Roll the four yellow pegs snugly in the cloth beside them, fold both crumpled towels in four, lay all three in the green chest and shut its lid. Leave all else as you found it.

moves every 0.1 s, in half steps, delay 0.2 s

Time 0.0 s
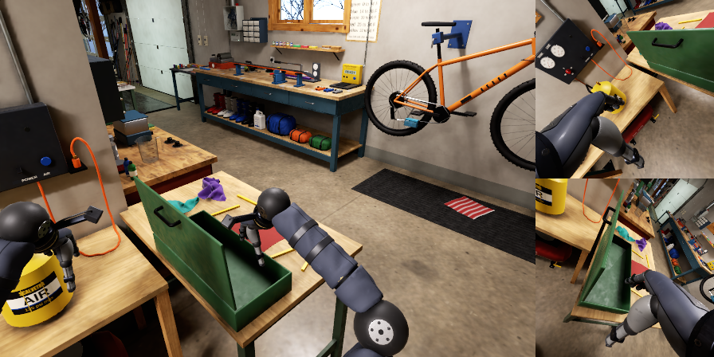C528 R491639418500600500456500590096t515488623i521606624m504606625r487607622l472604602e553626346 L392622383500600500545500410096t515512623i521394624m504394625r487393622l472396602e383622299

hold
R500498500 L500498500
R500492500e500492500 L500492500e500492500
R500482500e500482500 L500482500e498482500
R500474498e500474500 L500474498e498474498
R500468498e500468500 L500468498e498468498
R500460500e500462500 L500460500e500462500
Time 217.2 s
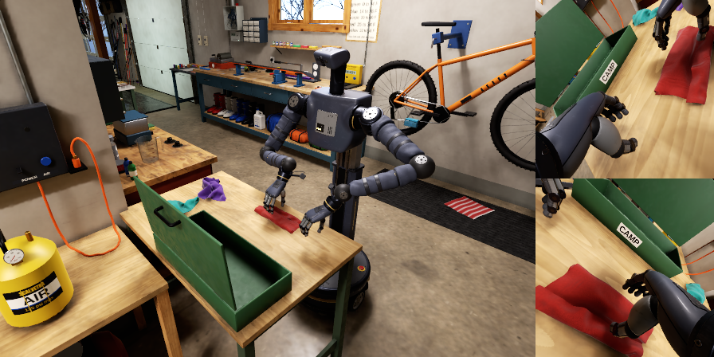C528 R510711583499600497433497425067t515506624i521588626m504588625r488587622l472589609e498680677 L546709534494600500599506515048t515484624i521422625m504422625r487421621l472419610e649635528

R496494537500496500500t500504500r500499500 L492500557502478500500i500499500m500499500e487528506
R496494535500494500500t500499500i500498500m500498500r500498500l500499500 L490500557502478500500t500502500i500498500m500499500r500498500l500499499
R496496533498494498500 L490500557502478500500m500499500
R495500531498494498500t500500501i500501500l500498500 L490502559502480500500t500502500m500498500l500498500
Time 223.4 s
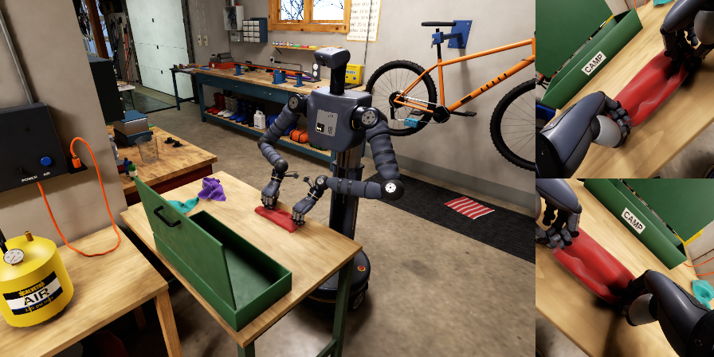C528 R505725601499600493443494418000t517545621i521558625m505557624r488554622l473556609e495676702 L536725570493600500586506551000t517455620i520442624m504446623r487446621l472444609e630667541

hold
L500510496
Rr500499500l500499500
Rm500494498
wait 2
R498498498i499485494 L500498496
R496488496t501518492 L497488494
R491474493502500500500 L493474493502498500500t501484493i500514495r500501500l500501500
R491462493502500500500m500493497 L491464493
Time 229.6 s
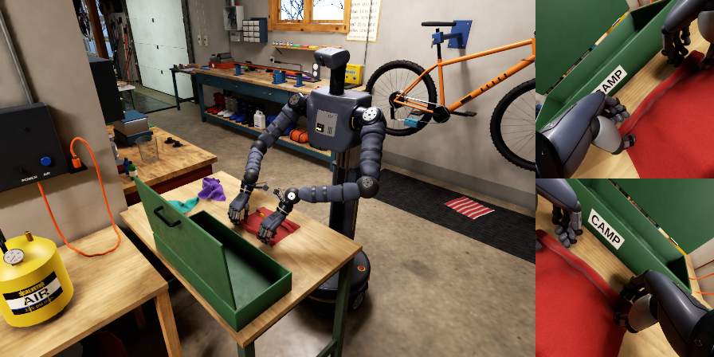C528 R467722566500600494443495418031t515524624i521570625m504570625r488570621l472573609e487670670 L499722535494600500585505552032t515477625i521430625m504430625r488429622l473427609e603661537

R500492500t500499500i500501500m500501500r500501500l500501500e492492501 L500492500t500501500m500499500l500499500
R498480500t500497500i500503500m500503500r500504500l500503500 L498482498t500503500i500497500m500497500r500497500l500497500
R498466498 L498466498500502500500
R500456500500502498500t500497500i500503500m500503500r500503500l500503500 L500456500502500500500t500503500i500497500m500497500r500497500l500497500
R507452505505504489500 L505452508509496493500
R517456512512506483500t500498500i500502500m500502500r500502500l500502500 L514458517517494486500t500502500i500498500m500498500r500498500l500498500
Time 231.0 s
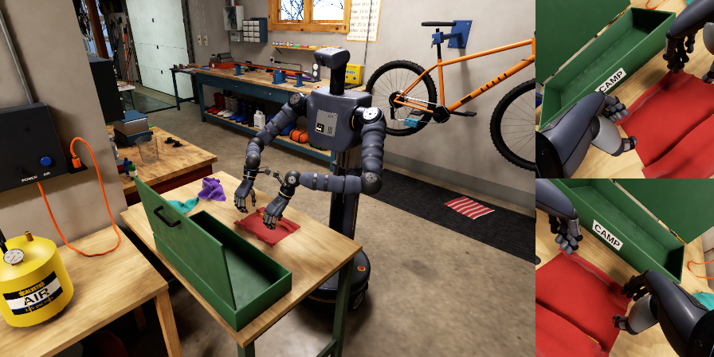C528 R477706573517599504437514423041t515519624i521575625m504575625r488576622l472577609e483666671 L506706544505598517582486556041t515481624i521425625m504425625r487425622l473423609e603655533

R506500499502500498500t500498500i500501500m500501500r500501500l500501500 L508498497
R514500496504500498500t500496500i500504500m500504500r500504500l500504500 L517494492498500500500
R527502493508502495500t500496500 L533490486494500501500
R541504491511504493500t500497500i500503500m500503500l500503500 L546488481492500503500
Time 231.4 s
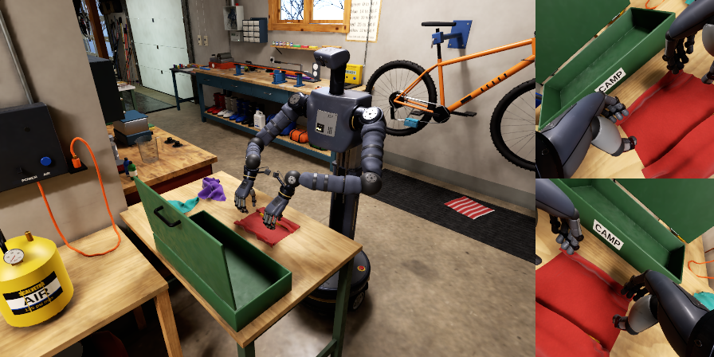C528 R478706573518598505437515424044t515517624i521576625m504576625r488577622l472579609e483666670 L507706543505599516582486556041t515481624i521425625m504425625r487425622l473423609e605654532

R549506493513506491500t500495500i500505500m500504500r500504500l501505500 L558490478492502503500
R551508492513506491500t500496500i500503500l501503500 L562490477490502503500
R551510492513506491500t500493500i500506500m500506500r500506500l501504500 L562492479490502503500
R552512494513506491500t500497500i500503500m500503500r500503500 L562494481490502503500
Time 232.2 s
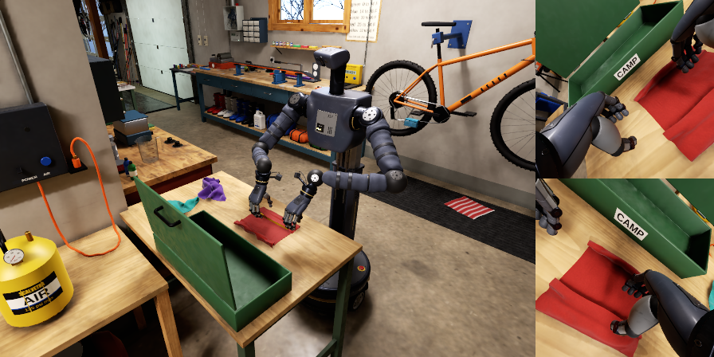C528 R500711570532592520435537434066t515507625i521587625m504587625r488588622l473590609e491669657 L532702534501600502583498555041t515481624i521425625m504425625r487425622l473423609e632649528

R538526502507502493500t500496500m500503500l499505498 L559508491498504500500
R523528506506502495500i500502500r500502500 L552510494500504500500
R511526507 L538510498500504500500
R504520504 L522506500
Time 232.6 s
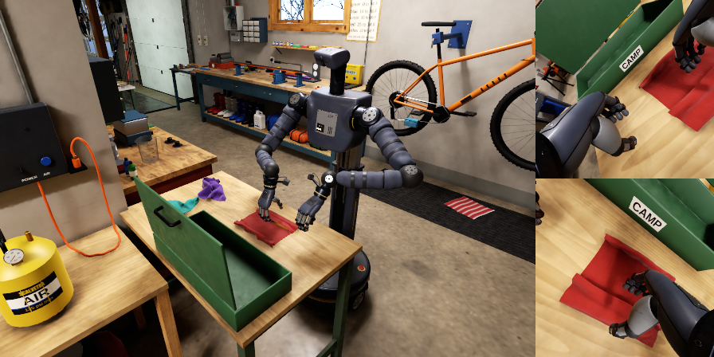C528 R509715571537590524435544437073t515503625i521591626m504591625r488592622l473591609e495671654 L544704532500600500585500553041t515481624i521425625m504425625r487425622l473423609e645643529

L510504501
hold
R500500500
hold
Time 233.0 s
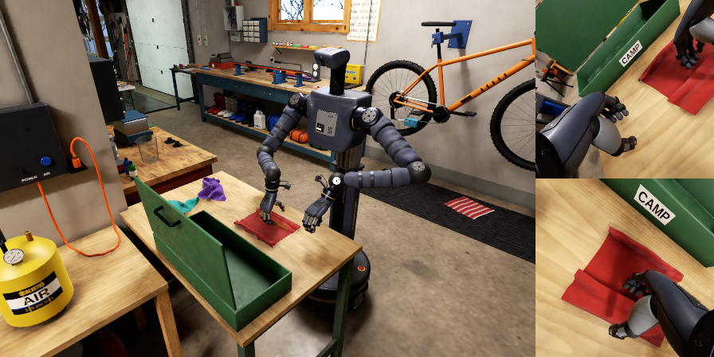C528 R510719571538589524435544438075t515502625i521592626m504591625r488592622l473590609e495672655 L548705532500600500586500552041t515481624i521425625m504425625r487425622l473423609e648642530

hold
R500500504 L500500500
R503500506
R507500507
R511498511500502500500
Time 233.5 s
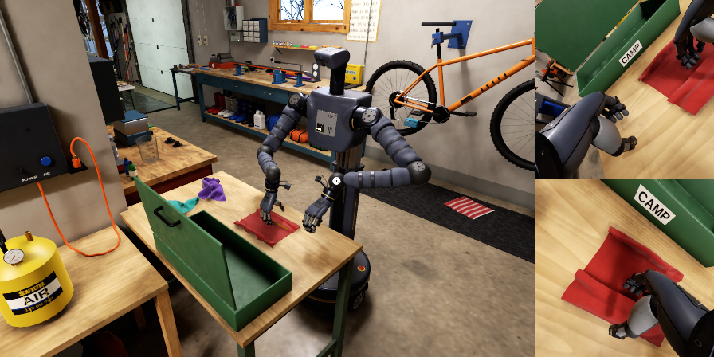C528 R510719572538589524435544438075t515502625i521592626m504591625r488592622l473590609e495673656 L548705532500600500586500552041t515481624i521425625m504425625r487425622l473423609e648642530

R513500513
R516500514
R514500515
R514500515
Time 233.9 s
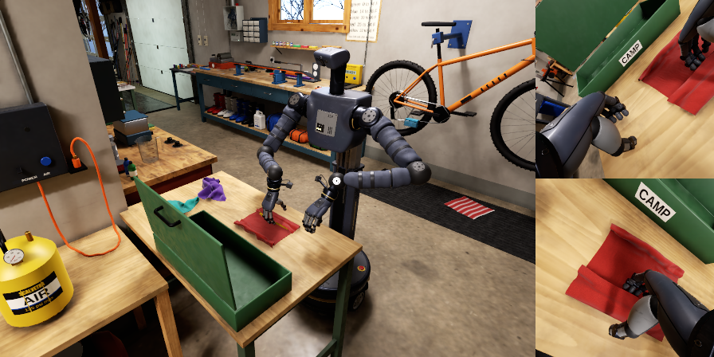C528 R513719575538589524435544438075t515502625i521592626m504592625r488592622l473590609e496674658 L548705532500600500586500552041t515481624i521425625m504425625r487425622l473423609e648642530

R516500514
R516500514
R513500513
R511500511
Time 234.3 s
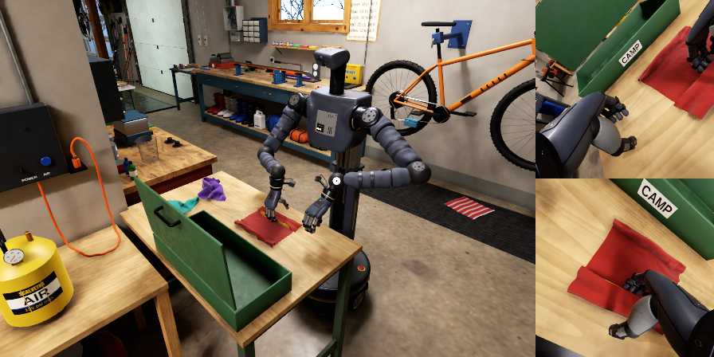C528 R516719578538590524435544438075t515502625i521592626m504592625r488592622l473590609e497675660 L548705532500600500585500552041t515481624i521425625m504425625r487425622l473423609e648642530

R509500509
R507500505
R502500504
hold
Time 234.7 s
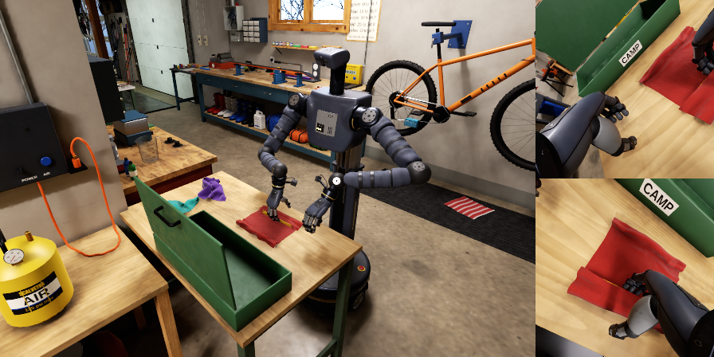C528 R518719579538589524435544438075t515502625i521592626m504592625r488592622l473590609e497676661 L548705532500600500585500552041t515481624i521425625m504425625r487425622l473423609e648642530

hold
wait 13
L496500498502504500500t500501500
L492500497502510500500i500499500m500499500r500499500l500499500
L483502494502518500500
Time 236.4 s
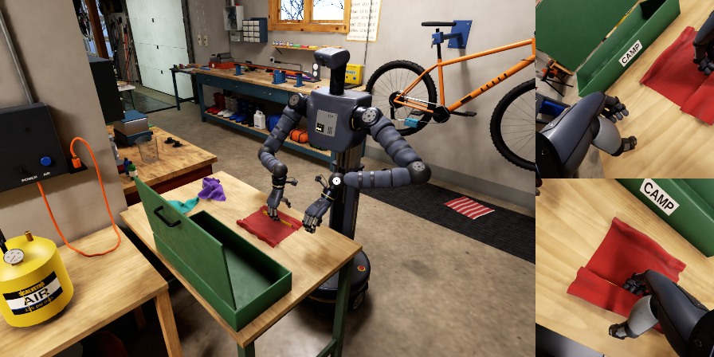C528 R518719579538589524435544438075t515502625i521592626m504592625r488592622l473590609e497676661 L548705532500600500586500551041t515481624i521425625m504425625r487425622l473423609e647642529

L477504492504524500500t500502500i500498500m500498500r500498500l500498500
L471506493504530500500
L467506496504532500500t500502500i500498500m500498500r500498500l500498500
L466506498504534500500
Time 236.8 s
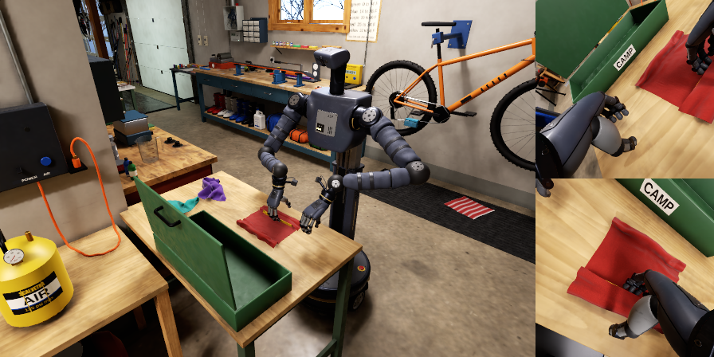C528 R518719579538589524435544438075t515502625i521592626m504592625r488592622l473590609e497676661 L544706531501600502592499538044t515482624i521423625m504424625r487423622l472421609e644641528

L466508500504534500500t500502500i500498500m500498500r500498500l500498500
L464508502504534502500
L464510506504534502500t500502500m500498500r500498500l500498500
L465510508504534500500m500499500
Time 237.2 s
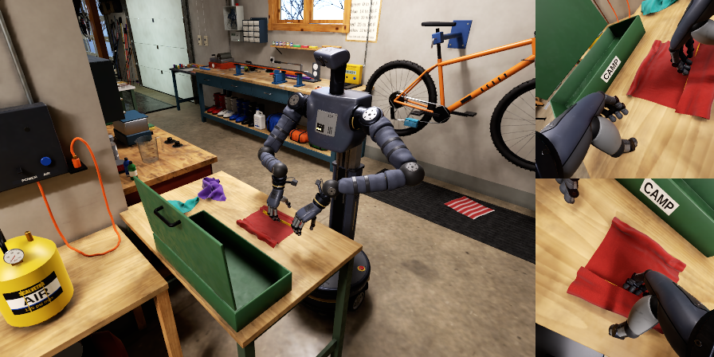C528 R518719579538589524435544438075t515502625i521592626m504592625r488592622l473590609e497676661 L537708530502600505599497514048t514484624i521421625m504421625r487421622l472419610e637642526

L463510510504534498500t501502500i500498500m500498500r500498500l500498500e449502494
L461510514504532498500
L458510517504532498500t500502500i500498500m500498500r500498500l500498500
L456512521504534498500t500502500
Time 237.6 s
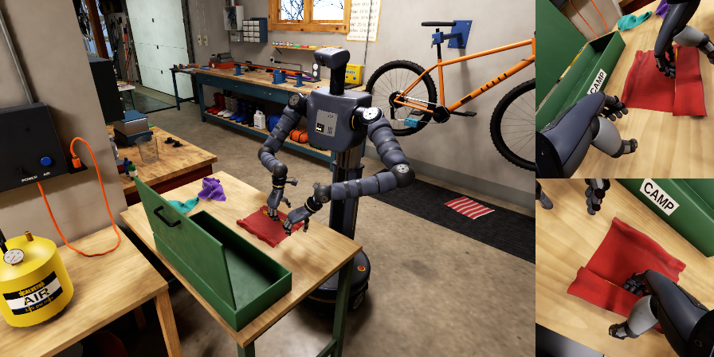C528 R518719579538589524435544438075t515502625i521592626m504592625r488592622l473590609e497676661 L529710532504600508599497488052t515486624i521420625m504420625r487419622l472417610e626643525

L454514525504534498500t500503500i500498500m500498500r500498500l500498500
L455516529504534496500t500502500
L457518531504534496500t500502500i500498500m500498500r500498500
L460522539502530498500
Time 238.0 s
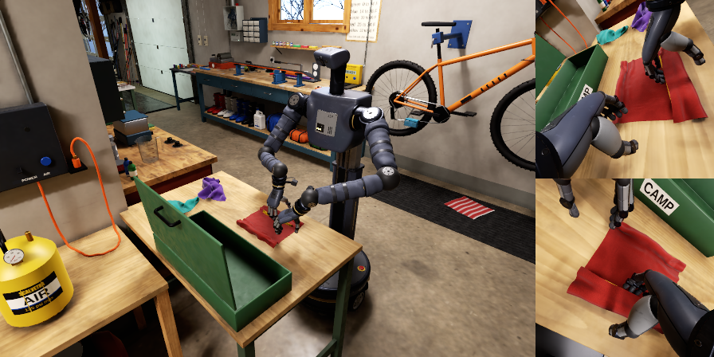C528 R518719579538589524435544438075t515502625i521592626m504592625r488592622l473590609e497676661 L519713537509599509593495464056t515489624i521418625m504418625r487417622l472415610e611647527

L464528542502524500500l500499500
L474534539502518500500
L483536530500512500500
L492530517
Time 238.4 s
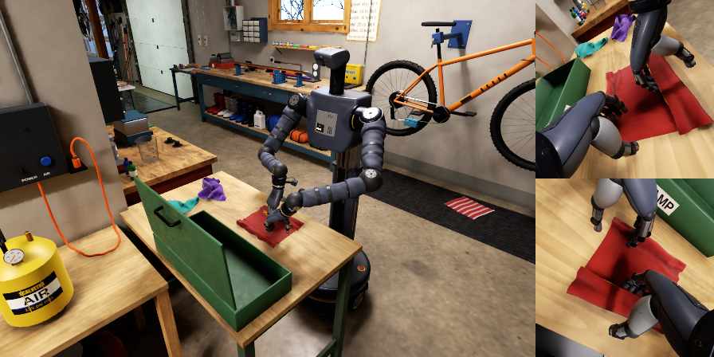C528 R518719579538589524435544438075t515502625i521592626m504592625r488592622l473590609e497676661 L510719546513599509583495444059t515490625i521417625m504416625r487416622l472413609e599651532

L499522506
L502512500
hold
hold
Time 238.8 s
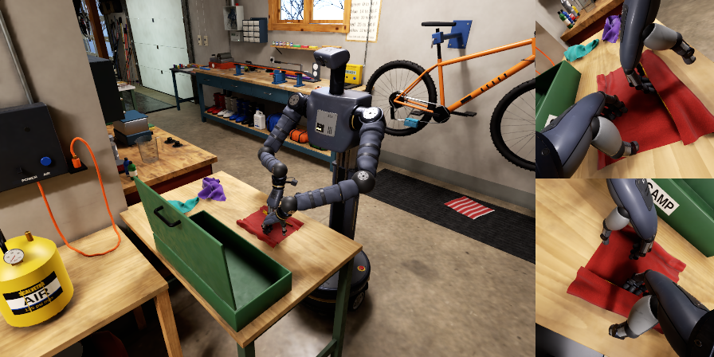C528 R518719579538589524435544438075t515502625i521592626m504592625r488592622l473590609e497676661 L509724549513599509581495442059t515490625i521417625m504416625r487416622l472413610e597654534

L498504498
L495504494
L493502491m500499501
L491504487e486492502
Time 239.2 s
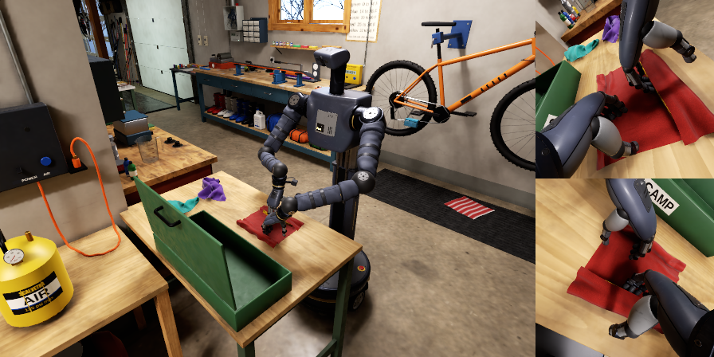C528 R518719579538589524435544438075t515502625i521592626m504592625r488592622l473590609e497676661 L509724548512599509581495442058t515490625i521417625m504417625r487416622l472413610e596654534

L488504483m500498501
L486504481m499498501
L486504483m499497501
L486504481m498497501
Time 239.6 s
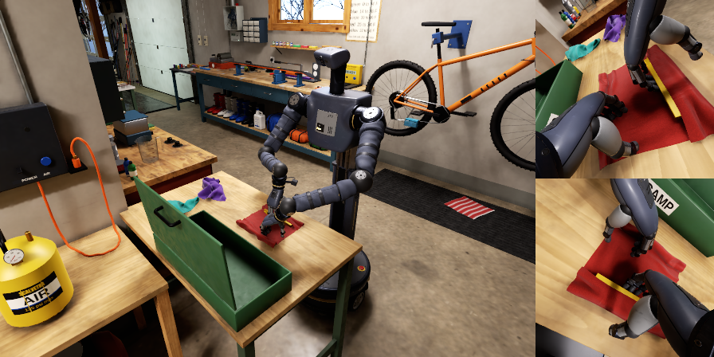C528 R518719579538589524435544438075t515502625i521592626m504592625r488592622l473590609e497676661 L506724546512599509581495442058t515490624i521417625m505417625r487416622l472413610e593653535

L486506481
L486506483
L491506487
L495506490498498498500
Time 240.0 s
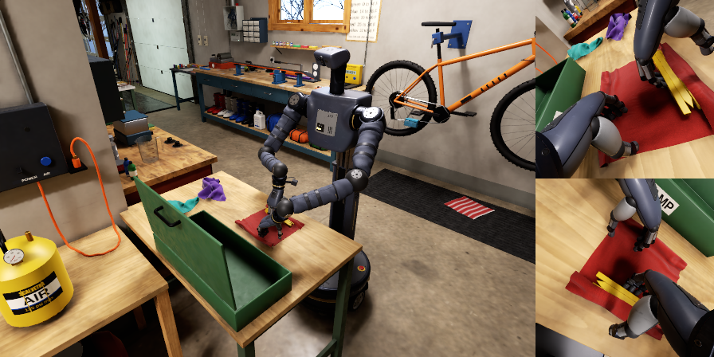C528 R518719579538589524435544438075t515502625i521592625m504592625r488592622l473590609e497676661 L503724543512599509581496442059t515490624i521417625m504417625r487416622l472413610e589653537

hold
Lm498497502
hold
hold
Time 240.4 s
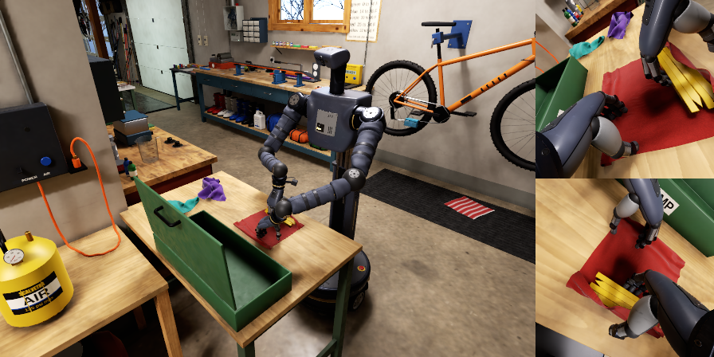C528 R518719579538589524435544438075t515502625i521592625m504592625r488592622l473590609e497676661 L502724542512599509582495442059t515490624i521417625m504416625r487416622l472413610e588652537

hold
hold
hold
Lm499496501
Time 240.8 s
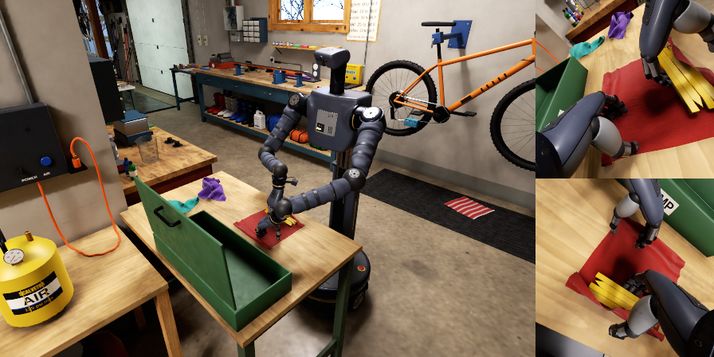C528 R518719579538589524435544438075t515502625i521592625m504592625r488592622l473590609e497676661 L502724542512599509582496442059t515490624i521417625m504416626r487416622l472413610e588652537

Lm499496500
hold
hold
hold
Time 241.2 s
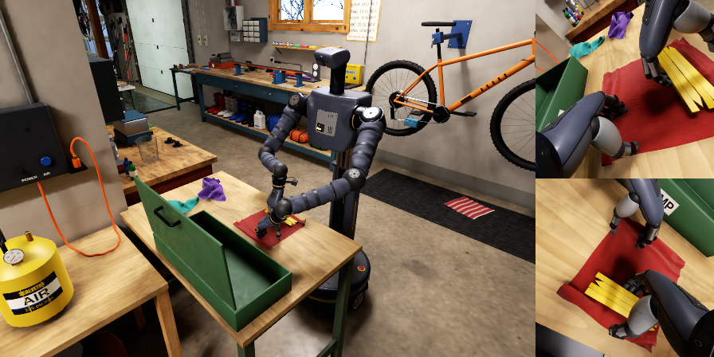C528 R518719579538589524435544438075t515502625i521592625m504592625r488592622l473590609e497676661 L502724542512599509582495442059t515490624i521417625m504416625r487416622l472413610e588652537

hold
R500496498t500502500i500499500
R498492498t501507500i500496500m500498500r500498500l500501500
R498490498498502502500t501516500i500492500m500495500 Lm500498501
R498492500497502508500t501517500i500491501m500494500r500495500l500499500
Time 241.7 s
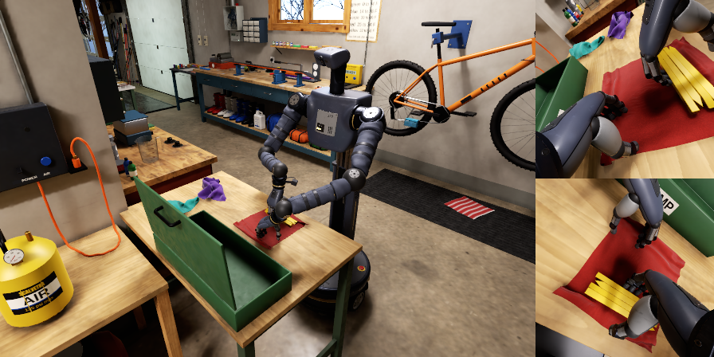C528 R518718579538589524435544438074t515503625i521591625m504592625r488592622l473590609e497676661 L502724542512599509582495442059t515490624i521417625m504415625r487416622l472413610e588652537

R499496508495500513500t500499500i500499500m500499500
R502498514494500517500t499494500i500499500m500497500l500496500
R504504520492502519500m500497500r500496500 Lm499498502
R506506519492502519500t500499500i500498500m500496500r500496500l500497500
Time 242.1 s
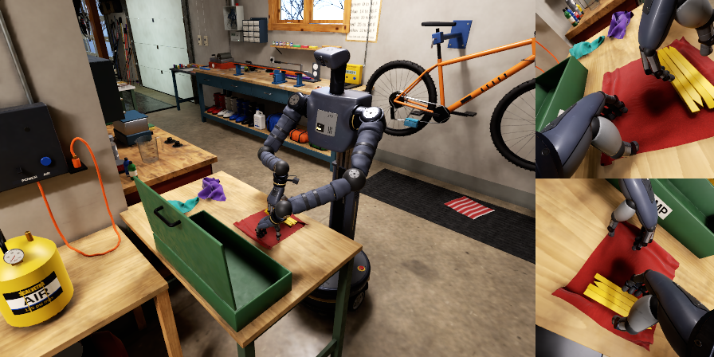C528 R517716581530593520431536437059t515512625i521585626m504587625r488587622l473588609e496676663 L502724542512599509582495443059t515490624i521417625m504416625r487416622l472413610e588652537

R508508519496500515500t500503500m500500499r500496500
R510508515497500510500t501512499i500495500m500499500e497502510
R509508509t500502499i500499499m500499500
R504506504t500508499i500494499m500495500
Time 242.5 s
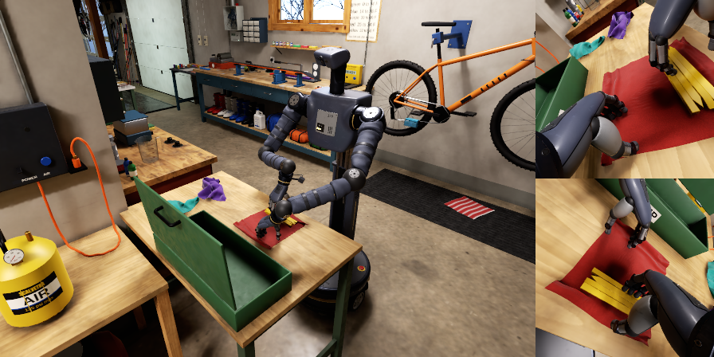C528 R519718585519597516427525437054t515514625i521582626m504585625r488583622l473585609e497677667 L502724542512599509582495443059t515490624i521417625m504416626r487416622l472413610e588652537

R502504502t499494500i500502500m500499500
hold
Lm499497500
hold
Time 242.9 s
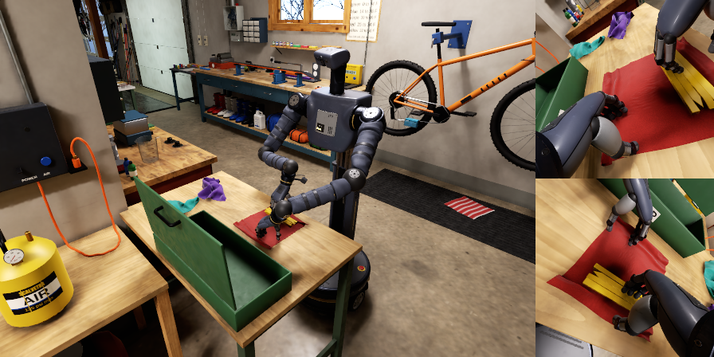C528 R520719585519597516427524437053t515514624i521581625m504582625r488583622l473585609e497678667 L502724542512599509582496443059t515490624i521417625m504416626r487416622l472413610e588652537

hold
hold
R498502498
hold
Lm500498501
